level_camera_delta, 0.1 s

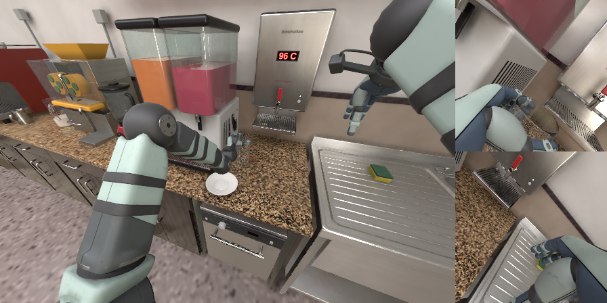R 284 148 326, 0 100 0, 51 0 86, 81, tips 13 -10 103, 18 89 104, 3 90 105, -11 90 102. L 79 343 590, 85 3 52, 52 -2 -85, 51, tips 13 -7 104, 16 -71 105, 3 -71 105, -11 -71 102. Camera 544, 0 58 82, 100 0 0

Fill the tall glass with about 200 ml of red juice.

R500500500500500500500 L446497495499490501485t503460489i500526495m500515497r500507499
